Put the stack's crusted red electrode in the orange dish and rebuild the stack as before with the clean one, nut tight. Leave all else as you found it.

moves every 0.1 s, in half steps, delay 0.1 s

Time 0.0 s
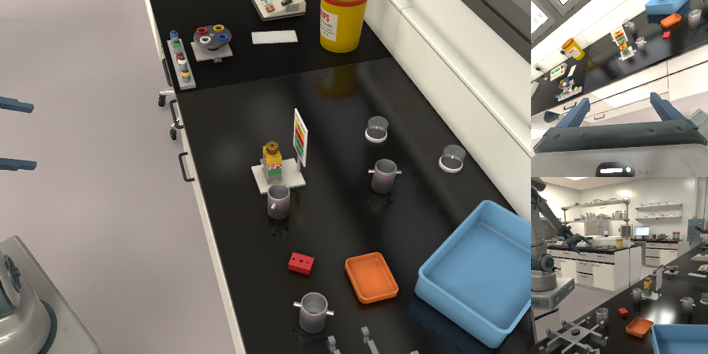C546 R391671439575553539520539410110e388591356

hold
R512498505504504502500
R533496511512510505500
R558494518530526516500
R579492524552544526460
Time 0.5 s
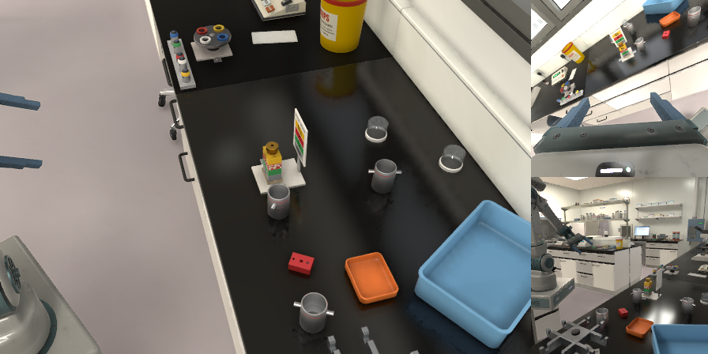C546 R395671440576553539515544411110e388591355

R590492527567560534460
R592494529573568537470
R588494527571572539500
R586494525570574540500
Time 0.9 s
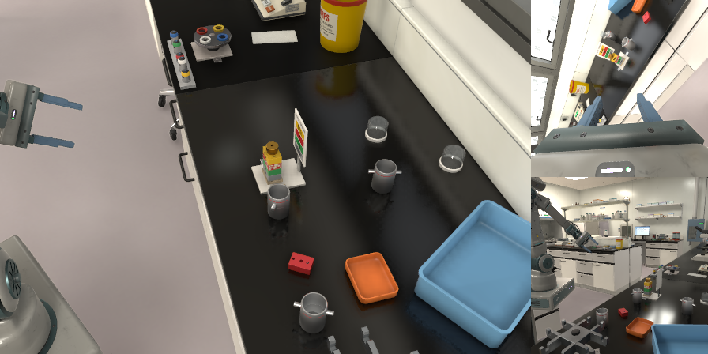C546 R412669445578554531469576443060e387591355

R585496524567578540500
R585498524565580541500
R583500525563580538500
R583500525560582538500
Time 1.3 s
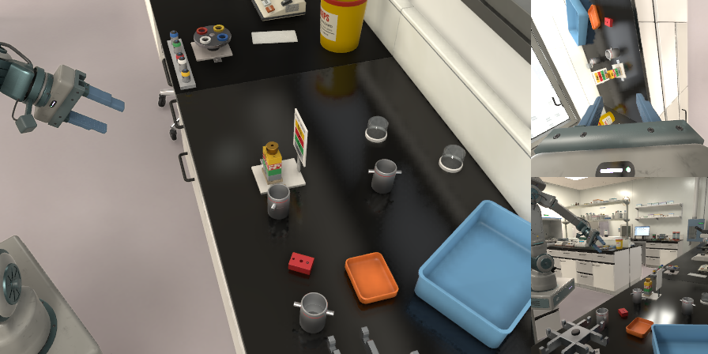C546 R430669449575564517434575508060e386591361

R582500524557584538500
R582500527557586538500
R581502525554588537500
R580504528550588536500
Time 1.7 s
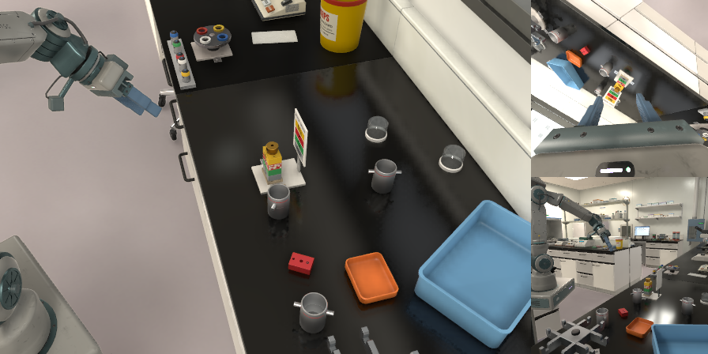C546 R446669454563578505443542571060e386591371

R580506528549590534500
R580506528546592531500
R580508528543594531500e529522584
R582510529541596531500
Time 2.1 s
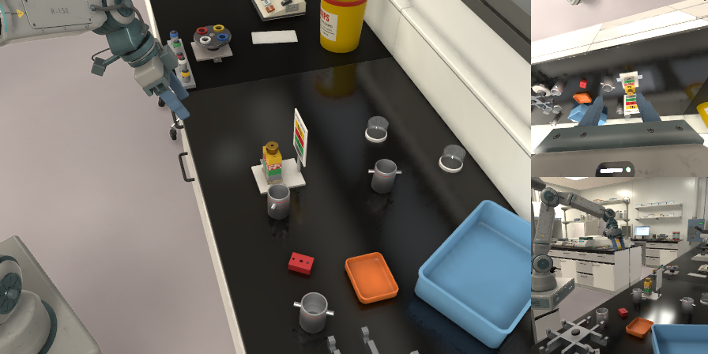C546 R462670459544590499494504600060e391593386

R580512531538598528500
R582514529534600526500
R580518528531600526500
R580522528527602524500
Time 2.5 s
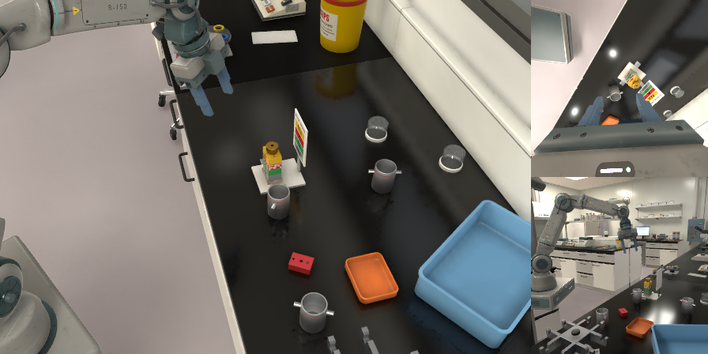C546 R478672464525597499560485579060e400600403

R579530526523604523500
R578536528518606521500
R572546524514606519500
R567556521510606518500
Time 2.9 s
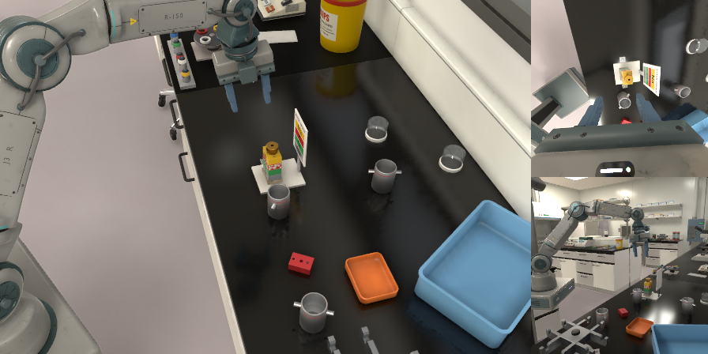C546 R494678470511599502598489516060e414612418

R554570516503600516500
R540584513499590514500
R522582507498566510500
R510562502500536506500
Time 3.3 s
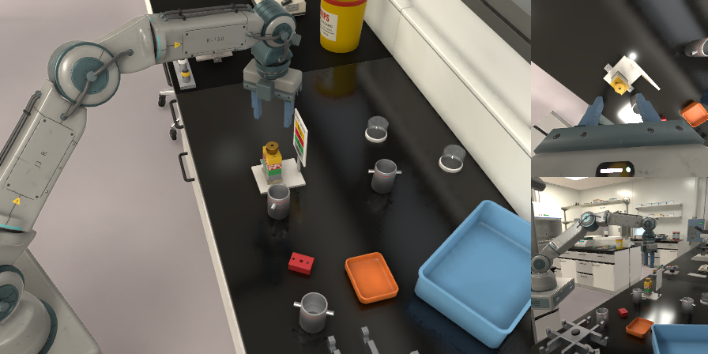C546 R504693473501600500588499452060e427628427

R502534499
R500514500502502499500
hold
hold
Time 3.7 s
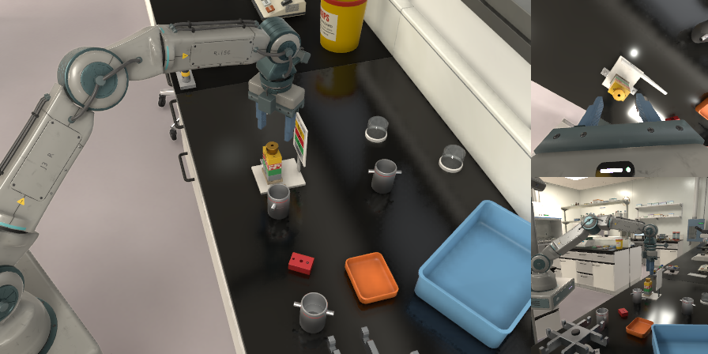C546 R504699473500600500583500444060e429632430

hold
R496514495498522501500
R492530491498546501482
R492544491498560501500
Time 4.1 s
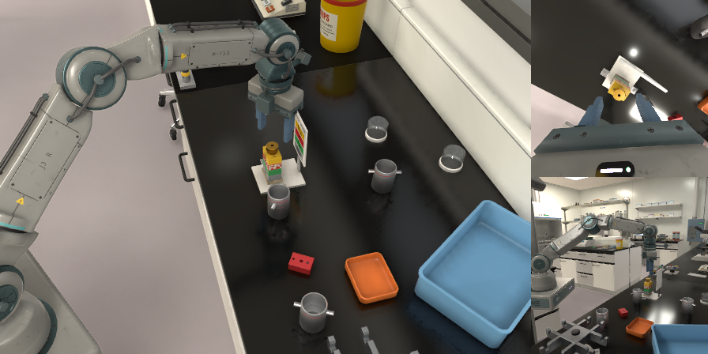C546 R504701473500600500577500437057e429631430

R495546494500558500500
R497542497500540500500
R499532498
R499518498
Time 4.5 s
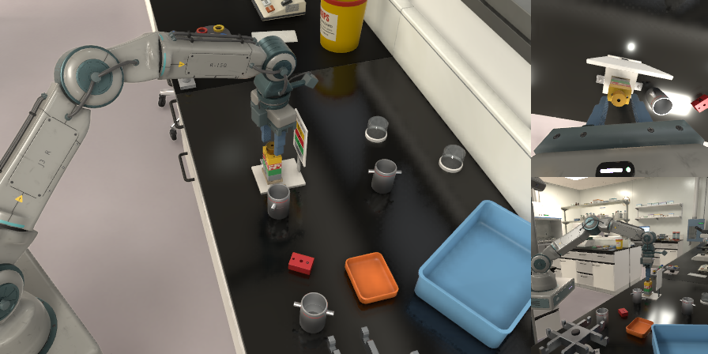C546 R503709472500600500552500415042e427633433

R500508500500498500460
R500502500500500500460
R500500500500500500470
hold
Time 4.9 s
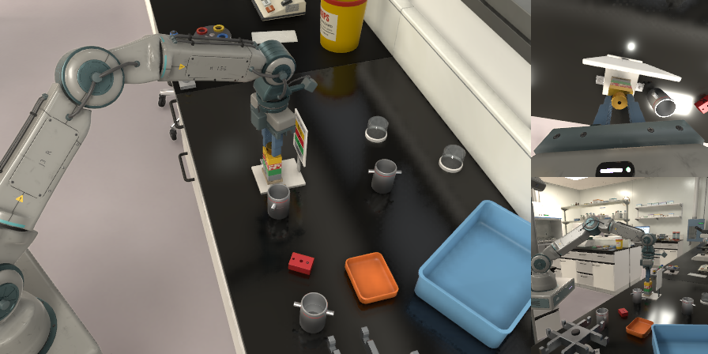C546 R503711472500600500552500415027e427634433

R502500499499498498500
R502500499500486500500
R502500499500476500500
R502500499500478500500
hold
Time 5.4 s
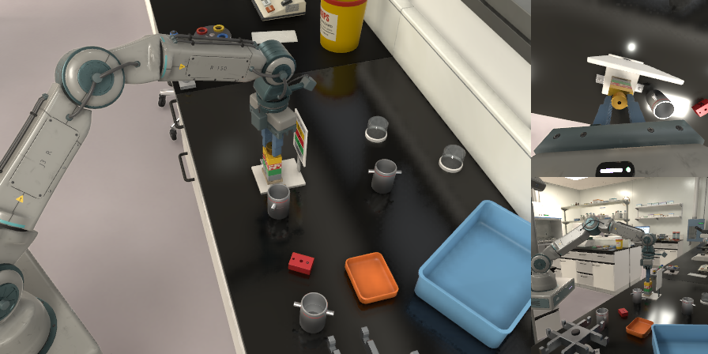C546 R503711472500600500559500419027e427634433

hold
hold
R502500499502450499500
R502500499502402499500
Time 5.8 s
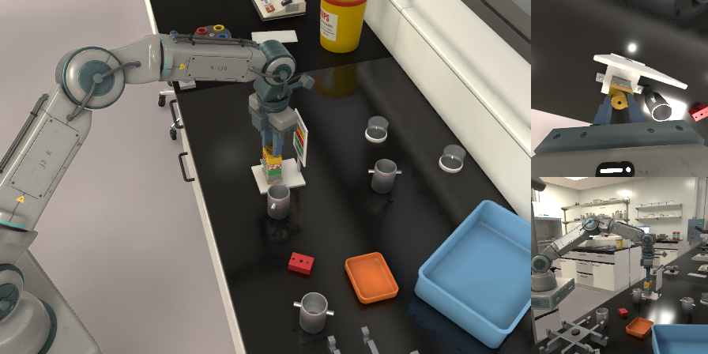C546 R503711472500600500562500422027e427634433

R502500499502372499500
R502500499502370499500
R500500500503370497500
R500498500504370499500
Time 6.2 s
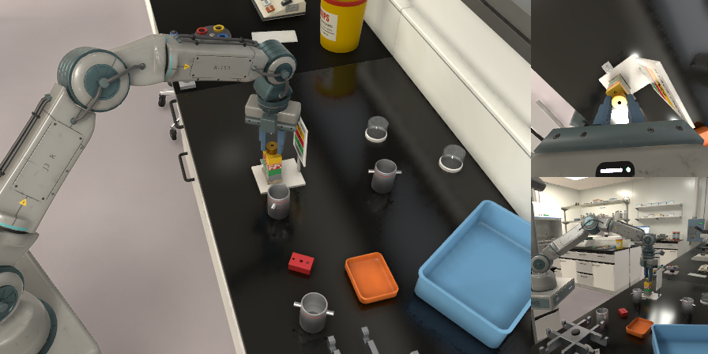C546 R503711472500600499599500486027e430632429

R500498500504370499500
R499498498504370499500
R499498498504370499500
R499498498503370497500
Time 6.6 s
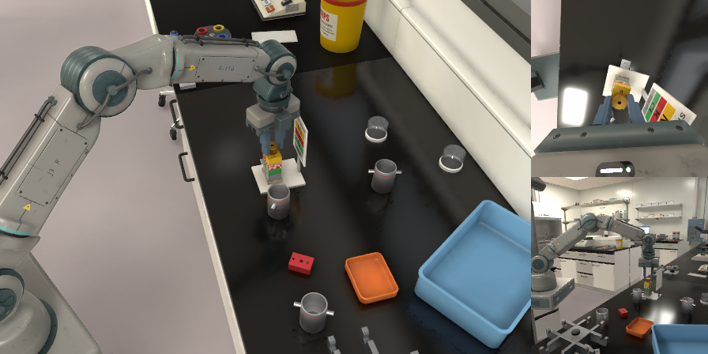C546 R503711472500600499573501568027e434629424

R499498498503370497500
R499496498504370499500
R499496498504370499500
R497496497504370499500
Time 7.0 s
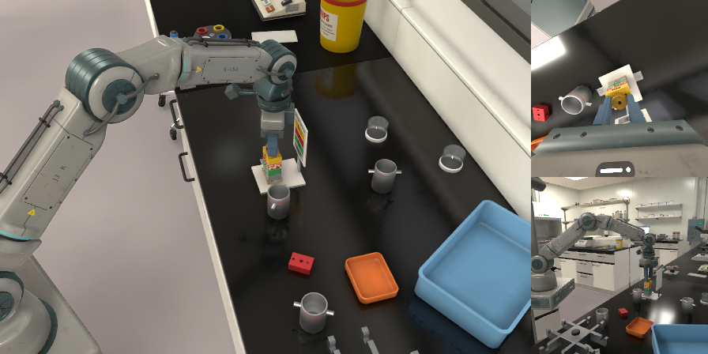C546 R503711472500600499493501600027e438629420

R497496497504370499500
R497496497503370500500
R497496497503370500500
R497494497503370500500
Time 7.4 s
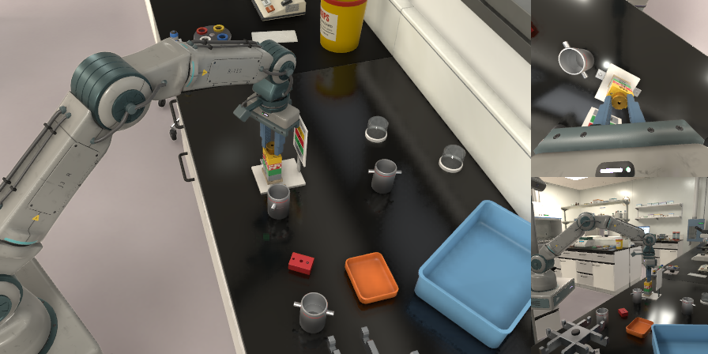C546 R503711472501600499418501557027e441628415

R497494497503370500500
R499494496503370500500
R499494496503370500500
R499494496504370499500
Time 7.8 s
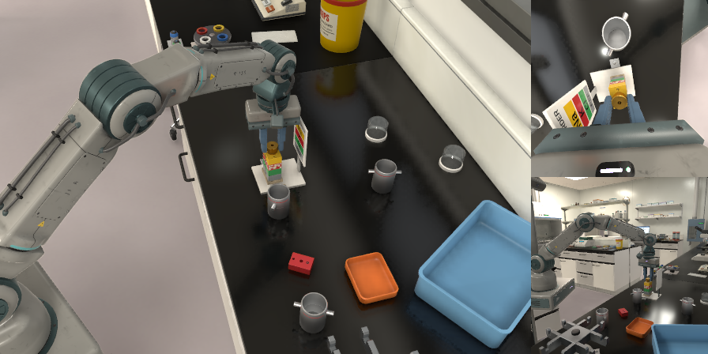C546 R503711472500600499404500471027e445629411

R499494496504370499500
R500492497504370499500
R500492497503370497500
R500492497506370498500
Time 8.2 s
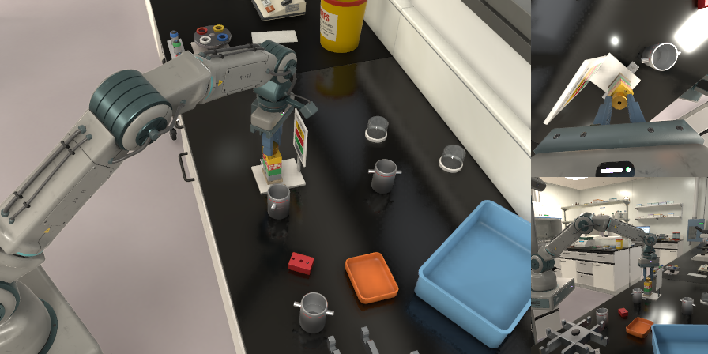C546 R503711472499600499462499407027e450630407

R500492497506370498500
R500492497506376498500
R500492497504406499500
R500492497504438499500
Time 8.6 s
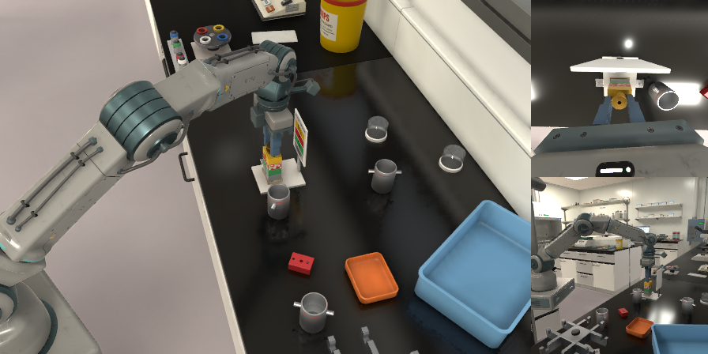C546 R503712472500600498548499412027e454632403

R500492497503458500500
R500492497503462500500
R497492497504462502500e533524468
R497492497503462503500e560558447
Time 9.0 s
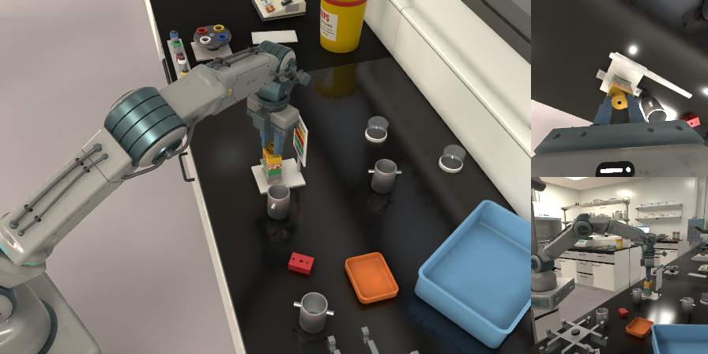C546 R503712472500600499576499435027e455633401

R499490496504468502500e570576444
R502488496504482502500e546554462
Re520524483
hold
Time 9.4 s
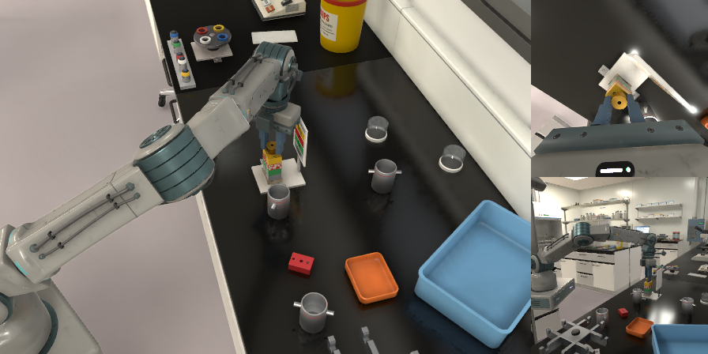C546 R503712472501600499589499454027e466645393

hold
R499498498500500500500
hold
hold
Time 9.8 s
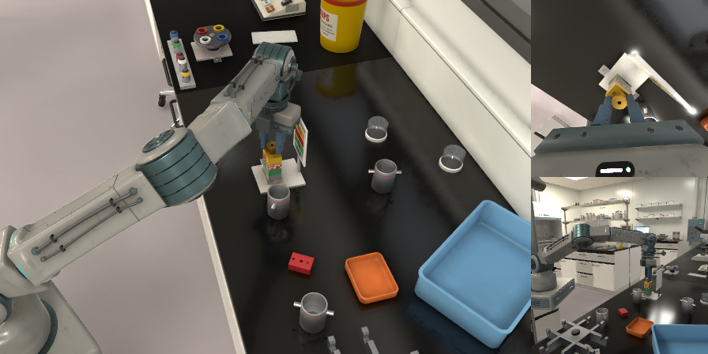C546 R503712472501600499589499454027e466646393

R500498497
hold
R500500500500500500500
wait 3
R500494497501552502510
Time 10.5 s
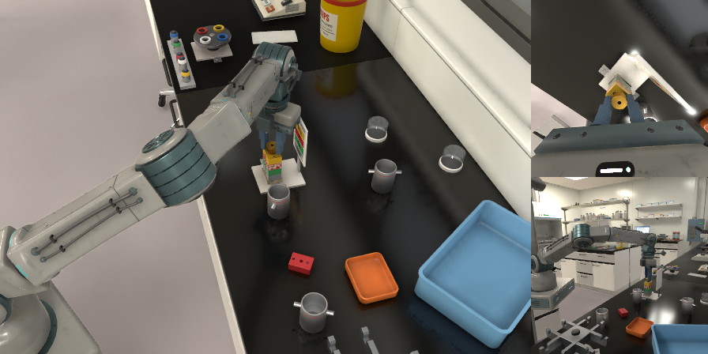C546 R503712472501600499589499455027e466646393

R502490496500602503500
R500490497500630503500
R498496501500630503500e487480509
R498500501497630503500
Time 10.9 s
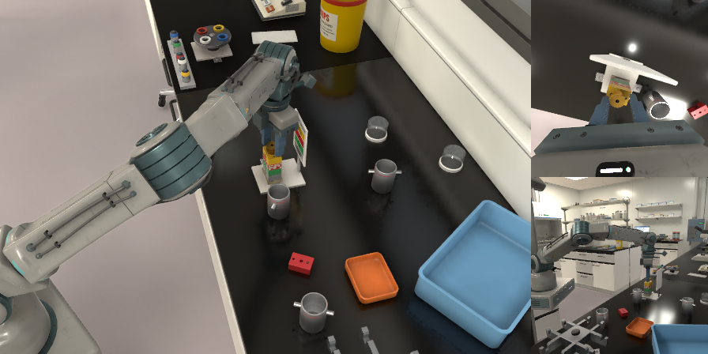C546 R503711472500600500553500415037e464642393

R500500500497630503500
R500500500497630503500
R498500501498630501500
R500500500498630501500e486484512
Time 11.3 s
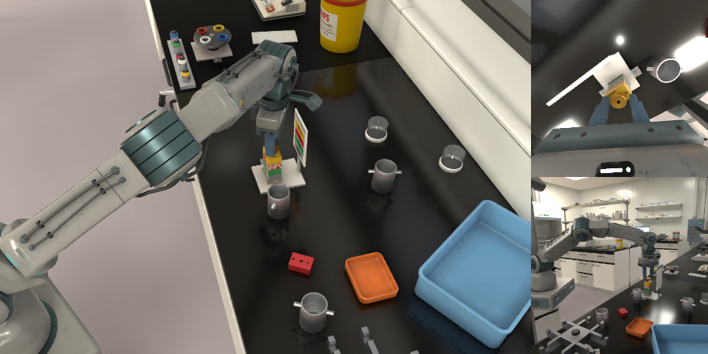C546 R503711472500600500467500406037e461638396

R498500501497630503500
R500500500497630503500
R500500500497630503500
R498500501498630501500
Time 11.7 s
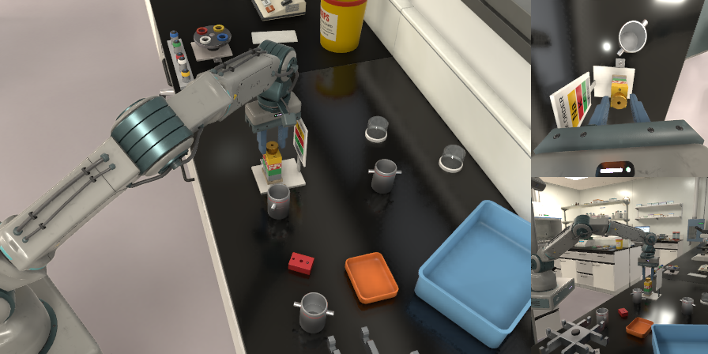C546 R503711472500600500406500467037e457635399

R500500500498630501500
R500500500498628501500
R500500500497630503500e483492517
R498500501497630503500
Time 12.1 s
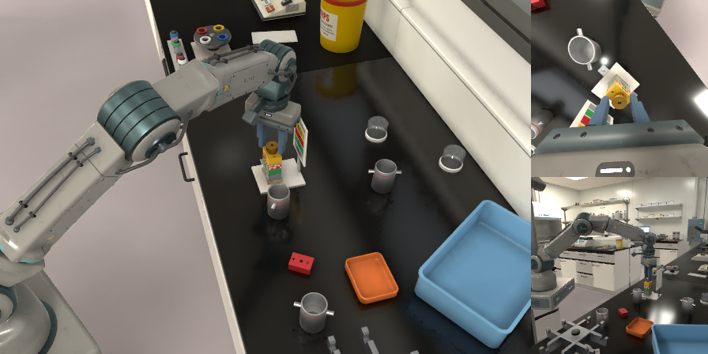C546 R503711472500600500415500553037e452631403

R500502500497630503500
R500500500498630501500
R500500500498630501500
R500500500498630501500
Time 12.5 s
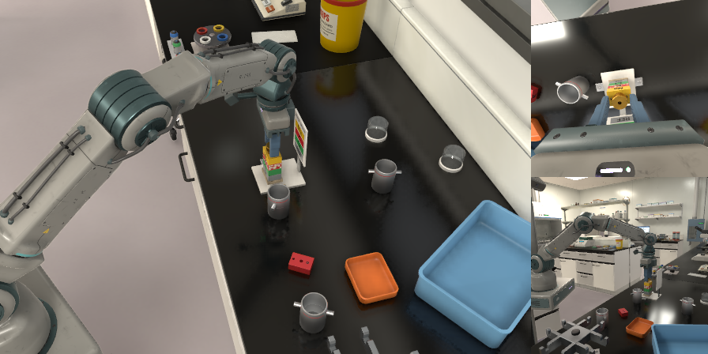C546 R503711472500600500488500599037e449630407

R498500501498628501500e483496517
R500500500498628501500
R500500500498630501500
R500500500498630501500
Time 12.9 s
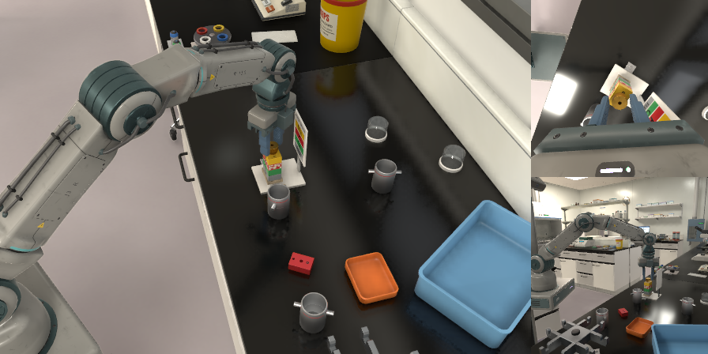C546 R503711472500600500569500572037e445628411

R498500501498630501500
R500500500498630501500
R500500500498624501500
R501502502498598501500
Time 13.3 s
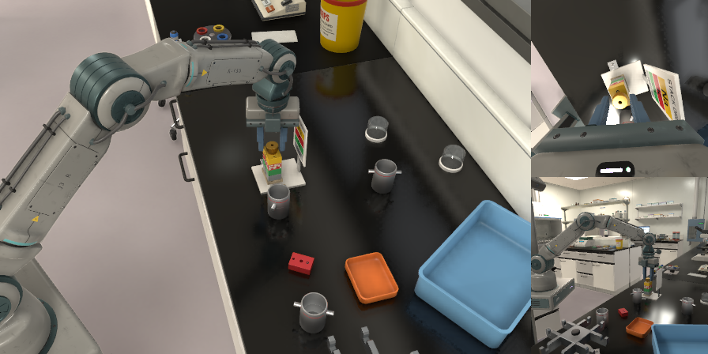C546 R503710472500600500600500491037e440628416

R500502500498568501500e497502508
R500500500498550501500
R502500499500546500500
R500502500498546501500e468510539
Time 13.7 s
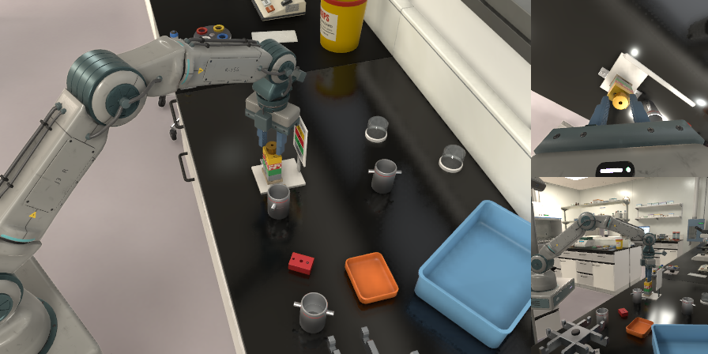C546 R503711472500600500580500440037e439628418

R500502500498538501500e454514554
R500498503499520498500
hold
hold
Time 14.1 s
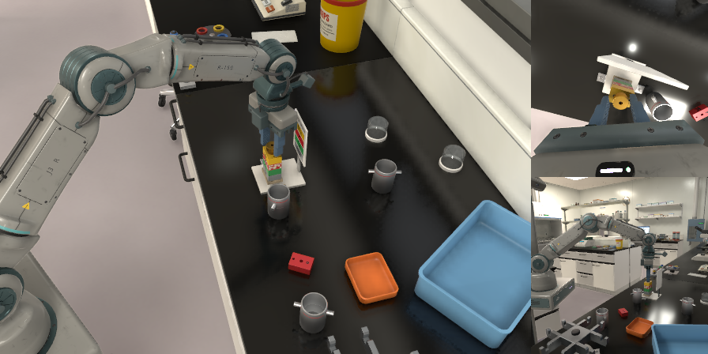C546 R502711473500600500562500422037e432630426

hold
R498502501500450500463
R499502498502400499500
R502502499503372500500
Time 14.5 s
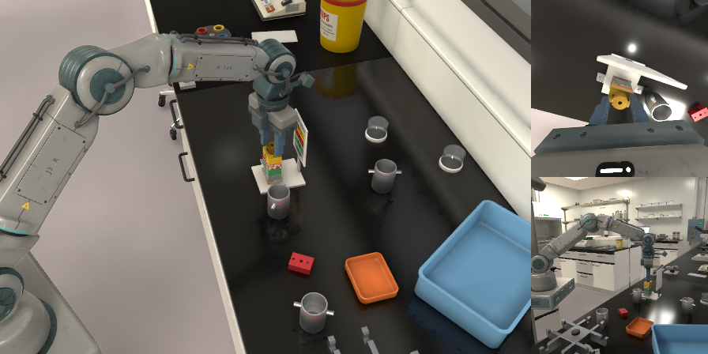C546 R503711472500600499570500428029e433630425

R500502500503370500500
R500502500503370500500
R500502500503370500500
R498502501503370500500
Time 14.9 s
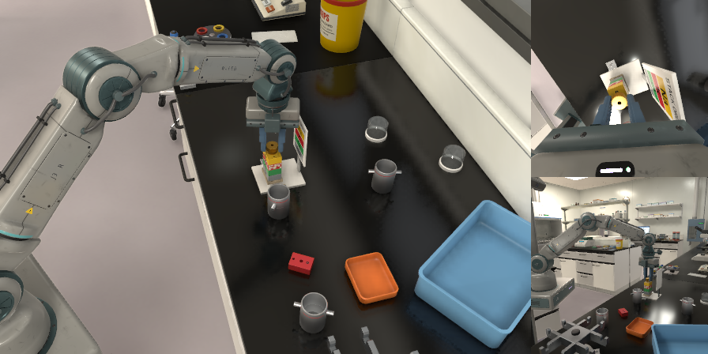C546 R503711472500600499600500508027e436628421

R498502501504370499500
R498502501504370499500
R498502501503370497500
R498502501503370497500
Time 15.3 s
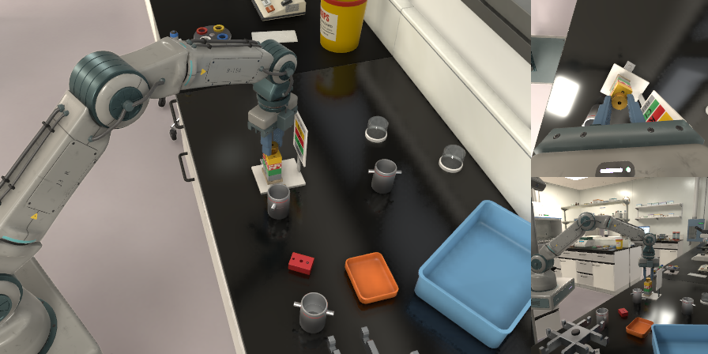C546 R503711472500600499556501583027e440628417

R498502501504370499500
R498502501504370499500
R498502501504370499500
R498502501504370499500
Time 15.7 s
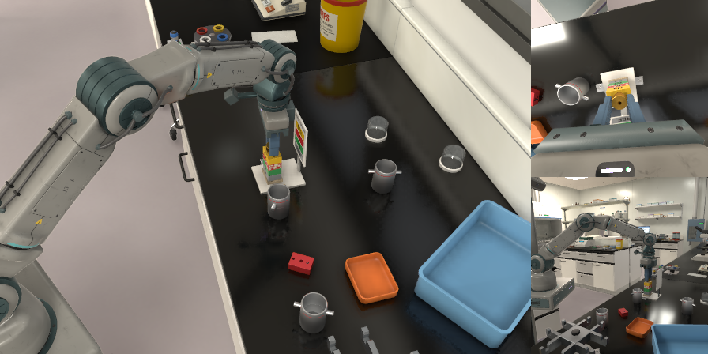C546 R503711472500600499470501596027e444628413

R498502501504370502500
R498502501504370502500
R498502501503370500500
R498502501503370500500e527512471
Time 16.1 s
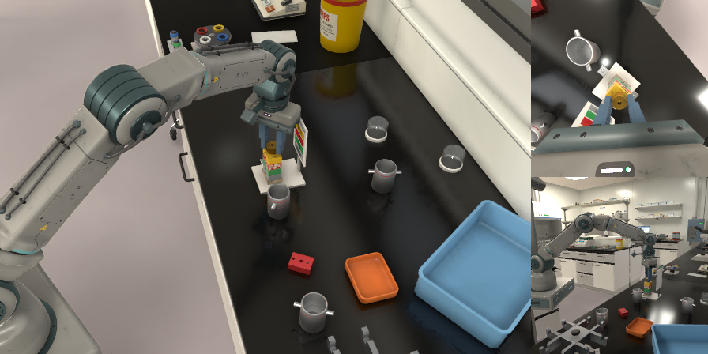C546 R503711472501600499407501537027e448629409

R498502501503370500500
R498502501504370499500
R498502501504370499500
R498502501504370499500
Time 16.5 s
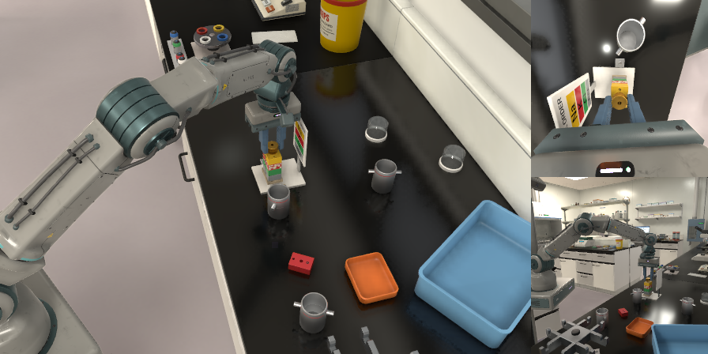C546 R503711472500600499413500451027e453632404

R498502501504370499500
R498502501504370499500
R498502501504370499500
R498502501504370499500
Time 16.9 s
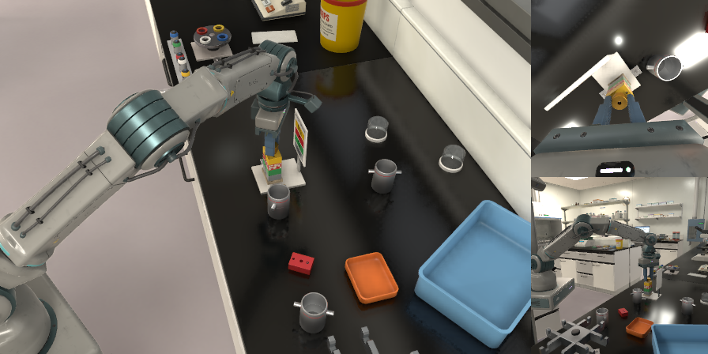C546 R503711472500600499484499401027e457635401

R498502501504376499500
R498502501506406500500
R498502501506438500500
R498502501504458502500
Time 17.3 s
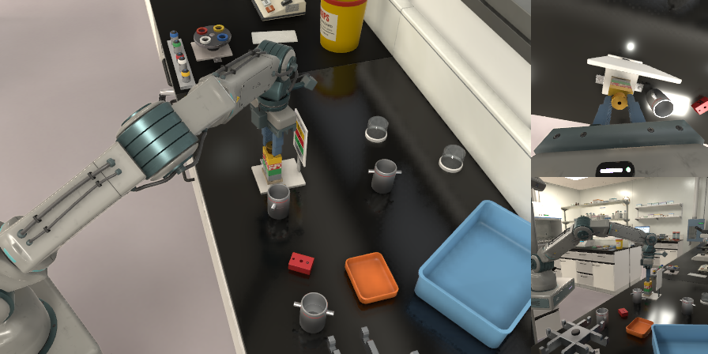C546 R503711472501600498560498420027e460638398

R498502501504462502500
R498502501503462500500e512512489
R497504500501462502500e522526483
R497502500501466502500e537548473
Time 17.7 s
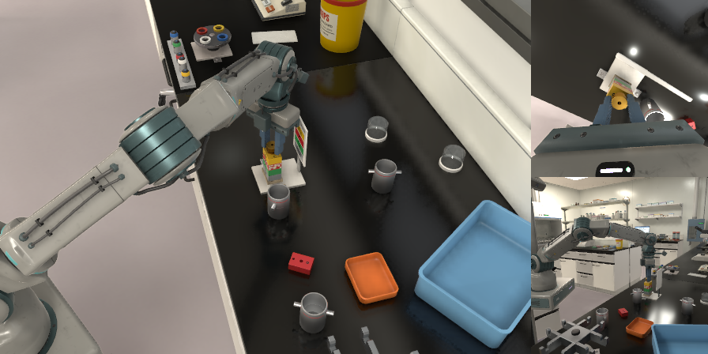C546 R503711472501600499580499441027e461639396

R499502498
R499502498503494503500
hold
hold
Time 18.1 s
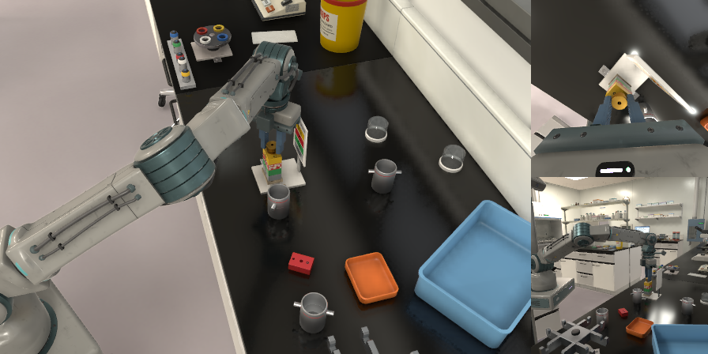C546 R503712473501600499589499454027e466645393

R499502498500550503510e498498501
R499502498500600503509
R498502501498628504500
R498502501498632504500
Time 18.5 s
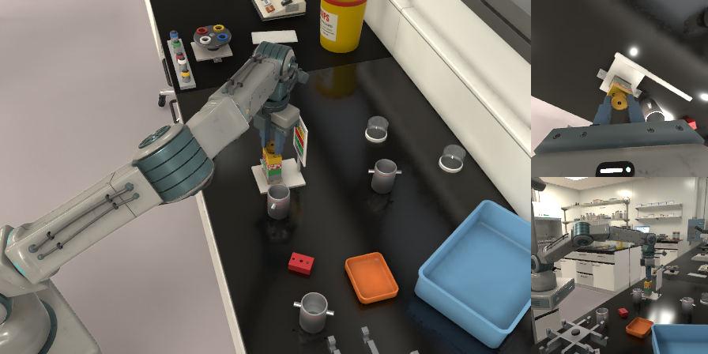C546 R503712472501600500571499429027e465643393

R498502501498632504500e487484509
R500498500500632503500
R500498497500630503500
R502498499497630503500
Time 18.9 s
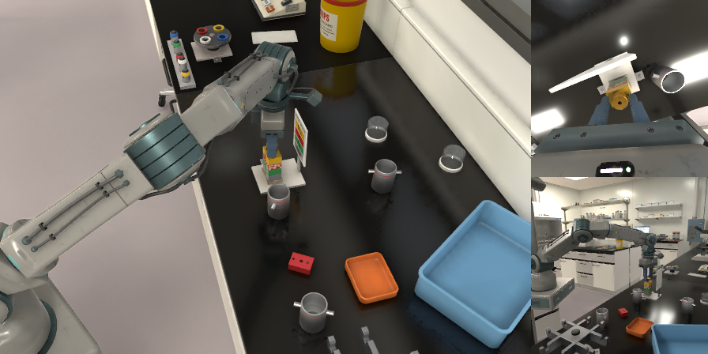C546 R503712473500600500489500401036e462640396

R498500501497630503500
R500500503497630503500e482486516
R500500500497630503500
R502498499498630501500
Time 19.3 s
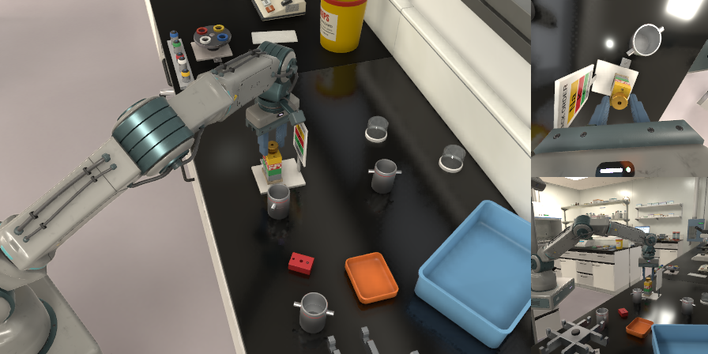C546 R503712473500600500415500447036e458635399

R500498500498630501500
R499500498497628503500
R500500500497628503500e483492517
R500500500497630503500
